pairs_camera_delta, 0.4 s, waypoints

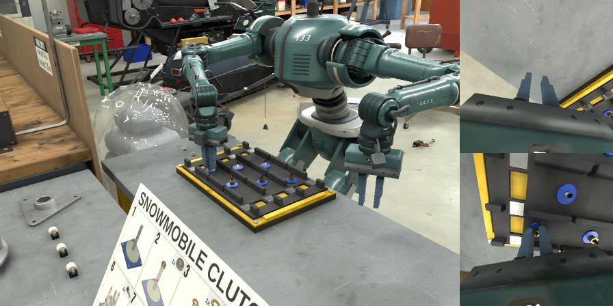R -59 33 1262, 5 92 40, 82 19 -54, 12. L 306 104 929, 4 92 39, -89 -14 43, 21. Base. Camera 585, -5 -91 -40

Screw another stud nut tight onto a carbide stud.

R: position x=+0 y=+0 z=+0 rotation rx=+2.2 ry=+43.9 rz=+19.2 grip=-6 | L: position x=+0 y=+0 z=+0 | base forward=+0 left=+0 turn_left=+0.0
